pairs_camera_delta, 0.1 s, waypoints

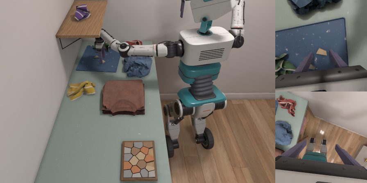R 401 -587 1683, 0 74 67, 97 -16 18, 128. L -293 -270 1830, 0 75 67, -12 66 -74, 74. Base. Camera 1060, 0 -74 -67

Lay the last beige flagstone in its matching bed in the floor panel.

R: position x=+0 y=+0 z=+0 | L: position x=-3 y=+8 z=+8 rotation rx=+0.1 ry=-0.6 rz=-0.7 | base forward=-1 left=+0 turn_left=+0.0
